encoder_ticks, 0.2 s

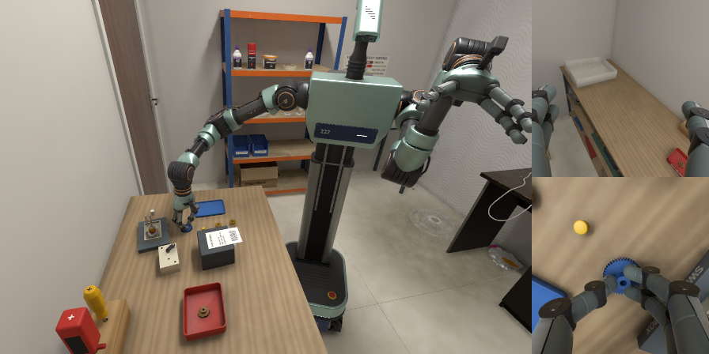R joints -9 62 88 61 -79 23, 395 -559 25, 3 -1 -100, 91 -42 4, 6, tips 0 -12 145, 12 12 147, -12 11 147. L joints 63 -16 112 -2 -104 90, 635 117 606, 92 -24 -31, -21 -97 12, 126, tips 0 75 145, 12 -74 147, -12 -74 147. Torso joints 752. Base. Camera 1101 -140 724, -84 -14 -52, -19 98 5
1950,2749,3052,2742,1154,2314,6,0,-12,145,12,12,147,-12,11,147,2767,1867,3327,2028,864,3070,126,0,75,145,12,-74,147,-12,-74,147,752,0,0,2048

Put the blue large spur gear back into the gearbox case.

1942,2787,3067,2777,1155,2333,0,0,-7,144,12,7,145,-12,8,146,2767,1868,3328,2028,863,3070,126,0,75,145,12,-74,147,-12,-74,147,752,0,0,2048
